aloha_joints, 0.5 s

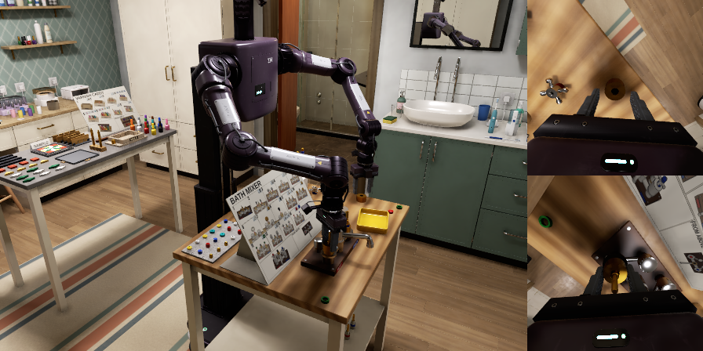R joints 47 32 -65 71 -76 -33 63, 492 -186 87, 0 0 -100, -80 60 0, 41. L joints 75 51 -123 83 -45 -4 76, 431 340 50, 0 0 -100, 72 69 -1, 56. Torso joints 923. Base. Camera 888 -1249 814, -48 79 -40, 86 51 -1
[1.301, 0.895, -2.141, 1.444, -0.777, -0.075, 1.333, 0.51, 0.819, 0.551, -1.130, 1.238, -1.325, -0.581, 1.108, 0.37, 0.923, 0.000, 0.000, 0.000]

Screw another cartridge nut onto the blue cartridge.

[1.301, 0.895, -2.141, 1.445, -0.776, -0.076, 1.333, 0.51, 0.708, 0.501, -0.916, 1.206, -1.386, -0.721, 2.062, 0.28, 0.923, 0.000, 0.000, 0.000]
